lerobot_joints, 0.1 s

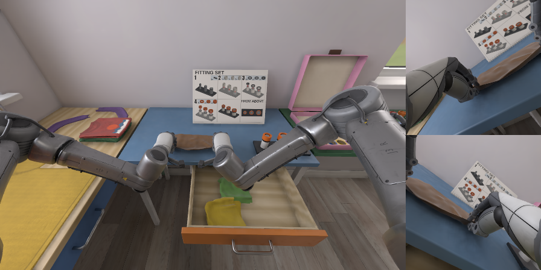R joints 89 42 -118 121 3 -86 132, 655 -63 782, 55 -1 -84, 84 0 55, 0, tips 18 45 133, 26 58 135, 6 58 134, -12 47 60. L joints 78 55 -110 123 -7 -79 122, 655 141 782, 54 0 -84, -84 0 -54, 0, tips 18 -45 133, 25 -60 135, 7 -59 134, -11 -46 61. Torso joints 545. Base. Head 0 38. Camera 142 1 1256, 79 0 -62, 0 -100 0
{"right_j1.pos": 89.3, "right_j2.pos": 41.7, "right_j3.pos": -118.2, "right_j4.pos": 120.5, "right_j5.pos": 2.9, "right_j6.pos": -85.9, "right_j7.pos": 131.9, "right_grip.pos": 0, "right_thumb_x.pos": 17.7, "right_thumb_y.pos": 44.7, "right_thumb_z.pos": 133.0, "right_index_x.pos": 26.0, "right_index_y.pos": 58.4, "right_index_z.pos": 134.9, "right_middle_x.pos": 6.4, "right_middle_y.pos": 57.5, "right_middle_z.pos": 134.3, "right_ring_x.pos": -11.6, "right_ring_y.pos": 46.7, "right_ring_z.pos": 60.3, "left_j1.pos": 78.2, "left_j2.pos": 55.1, "left_j3.pos": -109.6, "left_j4.pos": 122.9, "left_j5.pos": -6.7, "left_j6.pos": -79.1, "left_j7.pos": 122.1, "left_grip.pos": 0, "left_thumb_x.pos": 17.7, "left_thumb_y.pos": -44.5, "left_thumb_z.pos": 132.8, "left_index_x.pos": 25.1, "left_index_y.pos": -59.9, "left_index_z.pos": 135.2, "left_middle_x.pos": 6.7, "left_middle_y.pos": -58.6, "left_middle_z.pos": 134.5, "left_ring_x.pos": -10.9, "left_ring_y.pos": -46.2, "left_ring_z.pos": 60.7, "t1.pos": 544.7, "forward.pos": 0.0, "left.pos": 0.0, "turn_left.pos": 0.0, "pan.pos": 0.1, "tilt.pos": 38.0}

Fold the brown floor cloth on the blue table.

{"right_j1.pos": 89.3, "right_j2.pos": 41.6, "right_j3.pos": -118.1, "right_j4.pos": 120.4, "right_j5.pos": 3.0, "right_j6.pos": -85.8, "right_j7.pos": 131.9, "right_grip.pos": 0, "right_thumb_x.pos": 17.7, "right_thumb_y.pos": 51.7, "right_thumb_z.pos": 130.5, "right_index_x.pos": 24.7, "right_index_y.pos": 53.2, "right_index_z.pos": 133.0, "right_middle_x.pos": 6.0, "right_middle_y.pos": 54.6, "right_middle_z.pos": 133.0, "right_ring_x.pos": -11.6, "right_ring_y.pos": 46.7, "right_ring_z.pos": 60.2, "left_j1.pos": 78.2, "left_j2.pos": 55.1, "left_j3.pos": -109.6, "left_j4.pos": 122.9, "left_j5.pos": -6.6, "left_j6.pos": -79.0, "left_j7.pos": 122.1, "left_grip.pos": 0, "left_thumb_x.pos": 17.7, "left_thumb_y.pos": -51.5, "left_thumb_z.pos": 130.9, "left_index_x.pos": 24.2, "left_index_y.pos": -55.4, "left_index_z.pos": 133.9, "left_middle_x.pos": 6.4, "left_middle_y.pos": -56.5, "left_middle_z.pos": 132.9, "left_ring_x.pos": -10.9, "left_ring_y.pos": -46.1, "left_ring_z.pos": 61.1, "t1.pos": 544.8, "forward.pos": -0.1, "left.pos": 0.0, "turn_left.pos": 0.0, "pan.pos": 0.0, "tilt.pos": 38.0}
